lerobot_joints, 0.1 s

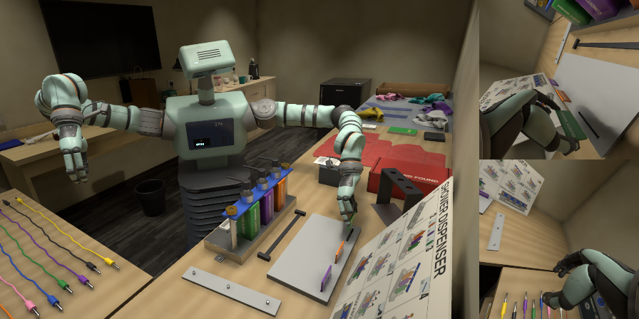R joints 121 92 -83 99 119 -84 55, 574 -326 280, 0 0 -100, 100 9 0, 36, tips 13 15 104, 20 63 106, 5 64 105. L joints 67 81 -49 97 96 -58 -2, 624 337 78, 24 24 -94, -70 72 0, 36, tips 13 -6 105, 13 -73 105, 5 -37 53. Torso joints 146. Base. Camera 1206 -61 544, -91 15 -40, 18 98 -6
{"right_j1.pos": 121.0, "right_j2.pos": 92.0, "right_j3.pos": -82.8, "right_j4.pos": 99.2, "right_j5.pos": 118.7, "right_j6.pos": -83.8, "right_j7.pos": 55.2, "right_grip.pos": 45, "right_thumb_x.pos": 12.8, "right_thumb_y.pos": 14.7, "right_thumb_z.pos": 104.1, "right_index_x.pos": 20.3, "right_index_y.pos": 63.5, "right_index_z.pos": 105.6, "right_middle_x.pos": 5.3, "right_middle_y.pos": 63.9, "right_middle_z.pos": 105.3, "left_j1.pos": 67.0, "left_j2.pos": 80.8, "left_j3.pos": -48.6, "left_j4.pos": 96.9, "left_j5.pos": 95.7, "left_j6.pos": -57.8, "left_j7.pos": -2.1, "left_grip.pos": 45, "left_thumb_x.pos": 12.9, "left_thumb_y.pos": -6.2, "left_thumb_z.pos": 104.7, "left_index_x.pos": 12.6, "left_index_y.pos": -73.3, "left_index_z.pos": 105.4, "left_middle_x.pos": 5.3, "left_middle_y.pos": -36.9, "left_middle_z.pos": 53.2, "t1.pos": 145.6, "forward.pos": 0.0, "left.pos": 0.0, "turn_left.pos": 0.0}

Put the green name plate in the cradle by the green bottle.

{"right_j1.pos": 121.0, "right_j2.pos": 92.0, "right_j3.pos": -82.8, "right_j4.pos": 99.1, "right_j5.pos": 118.7, "right_j6.pos": -83.8, "right_j7.pos": 55.2, "right_grip.pos": 45, "right_thumb_x.pos": 13.0, "right_thumb_y.pos": 14.9, "right_thumb_z.pos": 104.0, "right_index_x.pos": 19.5, "right_index_y.pos": 62.7, "right_index_z.pos": 104.9, "right_middle_x.pos": 5.2, "right_middle_y.pos": 64.0, "right_middle_z.pos": 105.3, "left_j1.pos": 68.6, "left_j2.pos": 81.3, "left_j3.pos": -48.2, "left_j4.pos": 96.7, "left_j5.pos": 97.9, "left_j6.pos": -59.9, "left_j7.pos": -2.0, "left_grip.pos": 27, "left_thumb_x.pos": 13.6, "left_thumb_y.pos": -21.5, "left_thumb_z.pos": 103.7, "left_index_x.pos": 13.6, "left_index_y.pos": -58.3, "left_index_z.pos": 104.5, "left_middle_x.pos": 5.3, "left_middle_y.pos": -36.9, "left_middle_z.pos": 53.1, "t1.pos": 145.5, "forward.pos": 0.1, "left.pos": -0.1, "turn_left.pos": 0.0}
